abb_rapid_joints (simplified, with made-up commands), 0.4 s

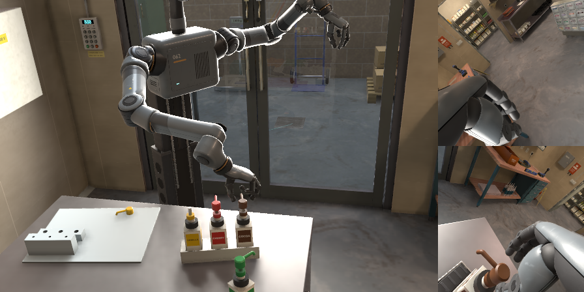R joints 56 43 -51 64 98 -61 -51, 683 -183 1109, -1 1 -100, 36 93 1, 45, tips 16 16 123, 26 77 125, 6 77 125, -13 40 66. L joints -25 81 54 118 74 -91 37, 427 538 1430, 0 0 -100, -90 -44 0, 5, tips 17 -36 124, 24 -57 125, 6 -57 125, -13 -40 67. Torso joints 906. Base. Camera 1709 -929 1906, -75 49 -43, 57 82 -7
T_ROB_R: MoveAbsJ [56.2,43.3,-51.0,63.6,97.7,-61.2,-51.1], v10, fine, tool0;
T_ROB_R: g_MoveTo 44.6;
T_ROB_R: Set_thumb [16.4,16.0,123.4];
T_ROB_R: Set_index [26.3,76.9,124.7];
T_ROB_R: Set_middle [5.6,77.2,125.0];
T_ROB_R: Set_ring [-13.1,40.0,66.4];
T_ROB_L: MoveAbsJ [-25.3,80.7,54.1,118.3,74.0,-91.0,36.7], v10, fine, tool0;
T_ROB_L: g_MoveTo 4.8;
T_ROB_L: Set_thumb [17.1,-36.0,123.6];
T_ROB_L: Set_index [24.4,-57.4,124.9];
T_ROB_L: Set_middle [5.6,-57.3,124.7];
T_ROB_L: Set_ring [-13.1,-40.3,66.7];
Set_torso [906.5];
Set_base [0.0,0.0,0.0];

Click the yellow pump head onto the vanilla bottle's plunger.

T_ROB_R: MoveAbsJ [53.4,48.2,-47.9,69.9,103.0,-71.5,-64.3], v150, fine, tool0;
T_ROB_R: Set_thumb [16.4,16.1,123.5];
T_ROB_R: Set_index [26.2,77.0,124.7];
T_ROB_R: Set_middle [5.6,77.3,125.0];
T_ROB_R: Set_ring [-13.3,40.4,66.2];
T_ROB_L: MoveAbsJ [-25.3,80.6,54.3,118.5,73.9,-91.1,36.8], v10, fine, tool0;
T_ROB_L: g_MoveTo 4.9;
T_ROB_L: Set_thumb [17.2,-36.0,123.6];
T_ROB_L: Set_index [24.4,-56.9,124.8];
T_ROB_L: Set_middle [5.6,-57.7,124.9];
T_ROB_L: Set_ring [-13.1,-40.6,67.0];
